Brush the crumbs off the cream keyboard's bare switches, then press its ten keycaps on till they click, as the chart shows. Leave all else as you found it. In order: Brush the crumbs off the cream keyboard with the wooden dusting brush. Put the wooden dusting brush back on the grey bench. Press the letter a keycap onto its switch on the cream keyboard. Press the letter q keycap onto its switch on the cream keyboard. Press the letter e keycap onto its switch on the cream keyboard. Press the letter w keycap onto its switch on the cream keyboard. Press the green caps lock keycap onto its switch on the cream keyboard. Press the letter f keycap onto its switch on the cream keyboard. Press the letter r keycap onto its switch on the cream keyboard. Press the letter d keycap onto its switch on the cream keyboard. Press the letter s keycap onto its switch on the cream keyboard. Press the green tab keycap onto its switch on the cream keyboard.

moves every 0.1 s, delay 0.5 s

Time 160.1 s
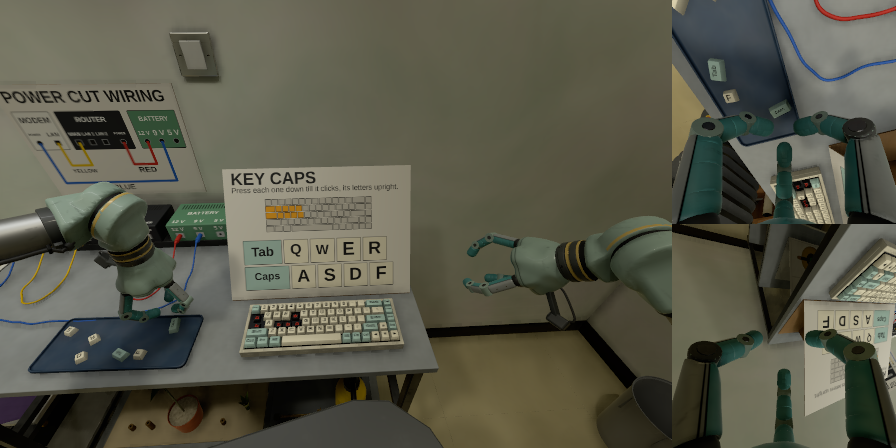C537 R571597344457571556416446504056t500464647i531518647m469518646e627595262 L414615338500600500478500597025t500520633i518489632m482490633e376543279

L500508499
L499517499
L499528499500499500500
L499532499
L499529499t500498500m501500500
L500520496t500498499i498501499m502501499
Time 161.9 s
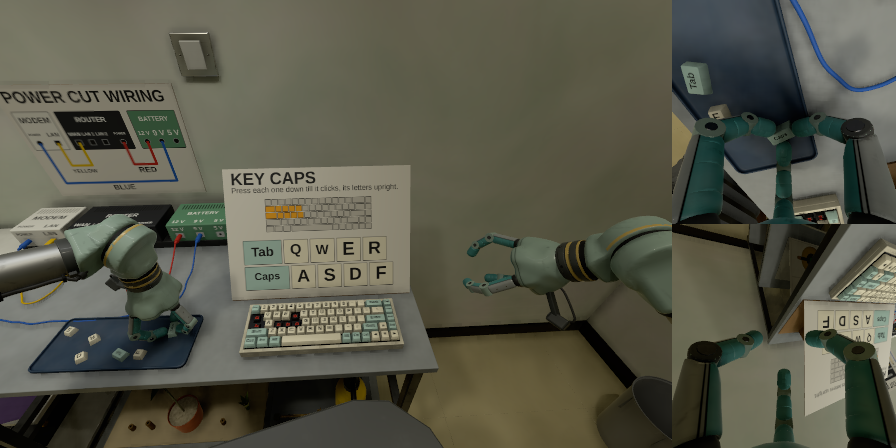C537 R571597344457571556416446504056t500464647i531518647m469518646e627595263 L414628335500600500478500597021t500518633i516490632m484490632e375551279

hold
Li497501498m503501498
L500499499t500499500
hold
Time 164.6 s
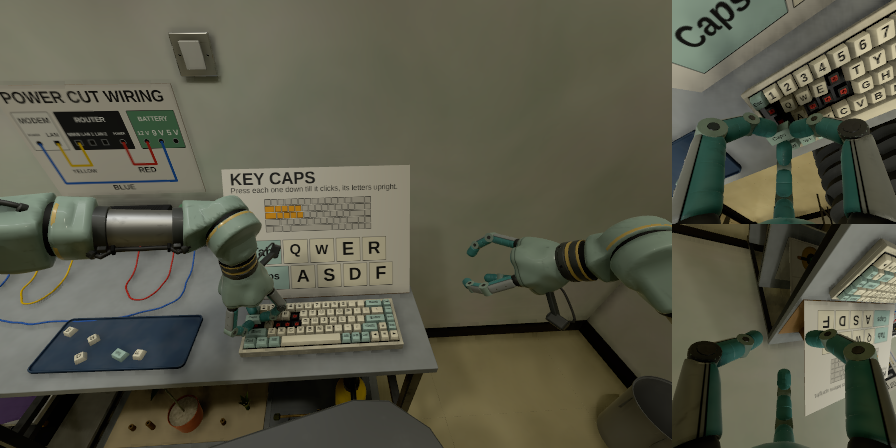C537 R570597344457571556416446504056t500464647i531518647m469518646e627595263 L459618333500600500600500504017t500515633i515492632m485492633e401539298

L500504500
L500507500
L500507500
L500506499
L500504499t500500499i498500499m503500499
Lt500500499i499500500m501500500
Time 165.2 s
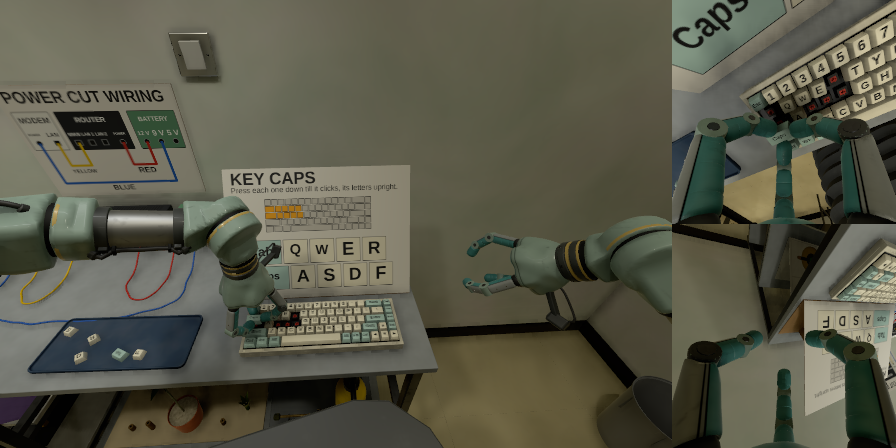C537 R571597344457571556416446504056t500464647i531518647m469518646e627595263 L460619333500600500600500504017t500515633i515492632m485492633e401539298

Lt500501500i501500500m499500500
Lt500502501i502499500m498499500
hold
Li501499500
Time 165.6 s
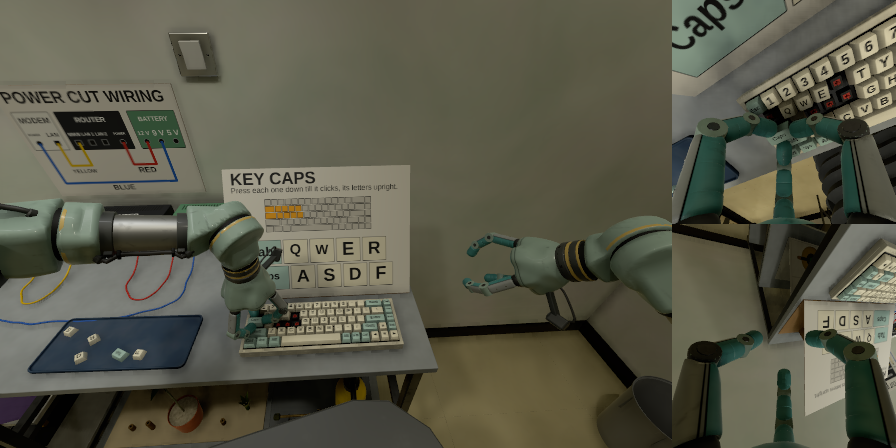C537 R571597344457571556416446504056t500464647i531518647m469518646e627595263 L460621333500600500600500504017t500515632i515491632m485491633e402541298

Lt500501500
L499496498
L499493498t500496500i496502500m504502500
L497492498t500495500
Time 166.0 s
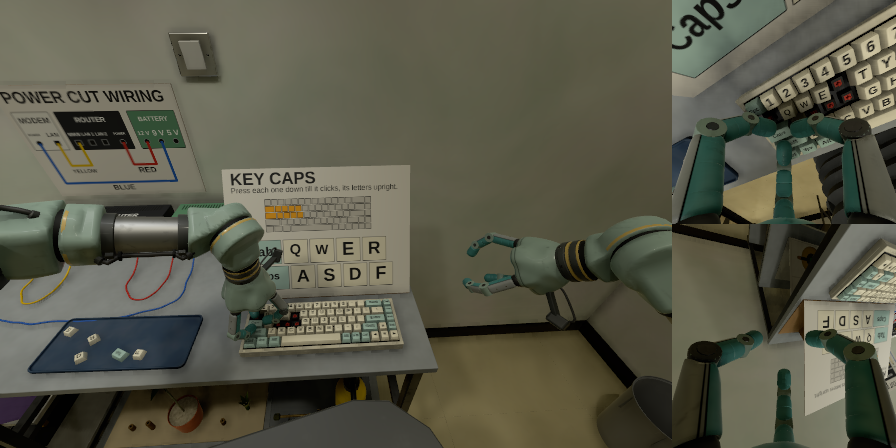C537 R571597344457571556416446504056t500464647i531518647m469518646e627595263 L460621333500600500600500504021t500517633i517491633m483491633e402541298

L495494499i496503500m505502500
L495497499t500496500i496503500m504503500
L496500499t500496500i496503500m504503500
L498502499t500496500i495502500m504503500
L499504499t500495500i495502500m505502500
L499506499t500495500i495502500m505502500
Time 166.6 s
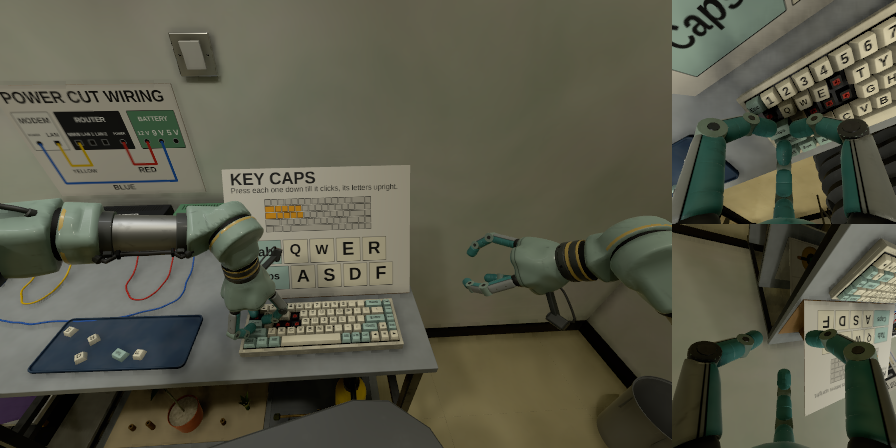C537 R571597344457571556416446504056t500464647i531518647m469518646e627595263 L459620333500600500600500504014t500514633i514492633m486492633e401540298

L499506499t500496500i495503500m505503500
Lt500498498i496502497m504502497
L499504498t500497498i496503497m504503497
hold
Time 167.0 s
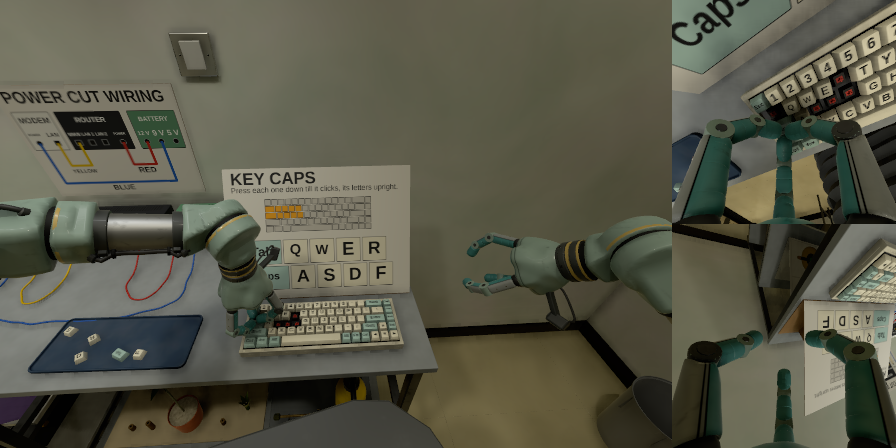C537 R571597344457571556416446504056t500464647i531518647m469518646e627595263 L459620333500600500600500504005t500509633i510495633m491495633e401540298

hold
L495495497
L488487495501500500500t500501499i499501498m501501498
L471475491508502501500t500507500i505497499m495497499
